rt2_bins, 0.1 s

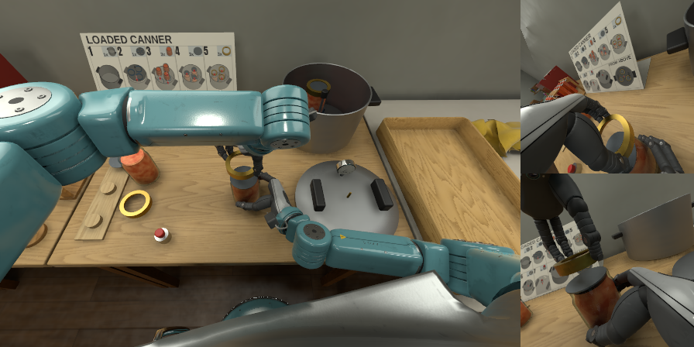R 431 -38 833, 48 76 -44, 85 -53 0, 66, tips 15 7 124, 24 88 125, 6 89 125. L 450 -36 935, 1 0 -100, -75 -66 -1, 68, tips 15 -5 125, 24 -88 125, 6 -88 125. Base. Camera 149 -15 1322, 56 -12 -82, -21 -98 0

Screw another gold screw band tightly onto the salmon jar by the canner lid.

0 128 128 128 128 128 128 118 128 128 128 128 128 128 128 128 128 124 128 128 128 128 129 112 128 128 128 128 128 128 128 128 128 128 128 128
